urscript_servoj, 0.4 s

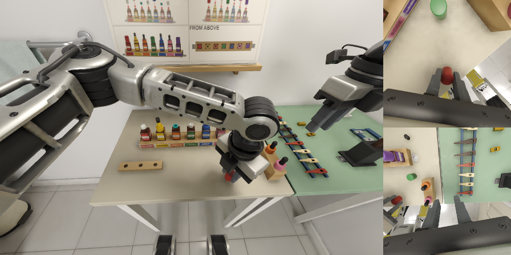R joints 123 75 -105 119 -74 101 -148, 349 -319 172, 1 0 -100, 21 -98 0, 30. L joints 96 -7 -99 99 94 -79 48, 287 -112 40, 0 -1 -100, -84 -54 0, 24. Torso joints 368. Base. Head 0 45. Camera 121 0 393, 71 0 -71, 0 -100 0
servoj([2.1487, 1.3052, -1.8265, 2.0787, -1.2926, 1.7555, -2.5763]) # right
rq_move(187) # right
servoj([1.6783, -0.1182, -1.7278, 1.7338, 1.6480, -1.3818, 0.8364]) # left
rq_move(199) # left
set_torso([0.368])
set_base([0.000, 0.000, 0.0000])
set_head([-0.0033, 0.7853])

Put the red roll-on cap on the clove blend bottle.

servoj([2.1485, 1.3061, -1.8266, 2.0788, -1.2931, 1.7554, -2.5769]) # right
servoj([1.7611, 0.1748, -1.6833, 1.9494, 1.7021, -1.4092, 0.7559]) # left
rq_move(255) # left
set_base([0.000, 0.000, 0.0003])
